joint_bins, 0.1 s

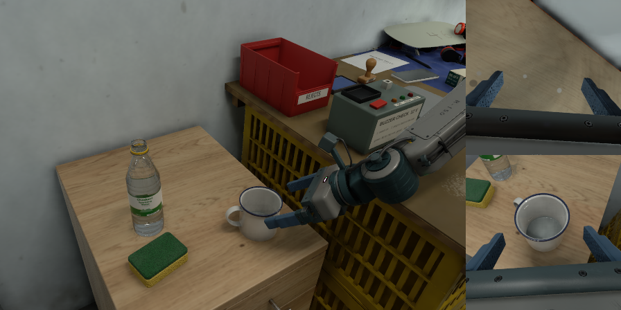R joints -26 32 73 -35 -37 -73, 269 -667 93, 37 -67 -64, -88 -48 0, 110. L joints 31 0 91 0 -95 -151, 711 238 438, 45 0 -89, 44 -87 22, 110. Torso joints 892. Camera 658 -304 569, -47 -66 -58, -83 55 5

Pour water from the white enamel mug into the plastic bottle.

124 129 135 130 124 127 255 128 128 128 128 128 128 255 128
